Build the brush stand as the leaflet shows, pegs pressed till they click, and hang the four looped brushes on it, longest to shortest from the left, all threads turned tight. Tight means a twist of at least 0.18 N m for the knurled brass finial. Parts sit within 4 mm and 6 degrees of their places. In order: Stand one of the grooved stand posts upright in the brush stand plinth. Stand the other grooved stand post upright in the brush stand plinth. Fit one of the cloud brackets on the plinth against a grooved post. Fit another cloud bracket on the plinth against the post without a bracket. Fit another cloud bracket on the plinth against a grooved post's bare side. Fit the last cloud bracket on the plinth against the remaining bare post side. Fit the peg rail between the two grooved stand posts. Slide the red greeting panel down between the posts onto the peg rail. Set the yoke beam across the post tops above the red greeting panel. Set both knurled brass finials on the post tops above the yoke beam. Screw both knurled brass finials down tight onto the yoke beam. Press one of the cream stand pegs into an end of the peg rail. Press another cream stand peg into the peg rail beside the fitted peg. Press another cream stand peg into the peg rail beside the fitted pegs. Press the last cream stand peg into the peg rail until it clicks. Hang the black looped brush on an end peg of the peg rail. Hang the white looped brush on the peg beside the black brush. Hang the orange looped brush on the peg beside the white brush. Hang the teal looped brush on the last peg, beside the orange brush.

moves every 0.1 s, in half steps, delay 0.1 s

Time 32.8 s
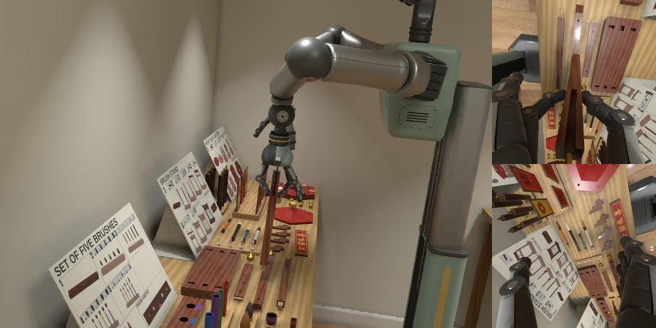C514 R532594721483599502586516452126t500425645i523574647m500574647r477574647e592495770 L530611610501600500401501512017t500518645i523421645m500483646r477413641e540509544

hold
hold
hold
hold
hold
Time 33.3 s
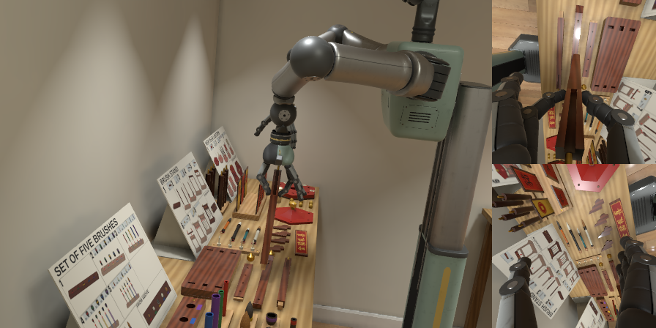C514 R533593720483598503586516452126t500425645i523574647m500574647r477574647e590495770 L531610610500600500401500512017t500518645i523421645m500483646r477413641e538509544

hold
hold
hold
L485492516t500490497m500516494
L462488536t500484494i500499499m500524489r500497498
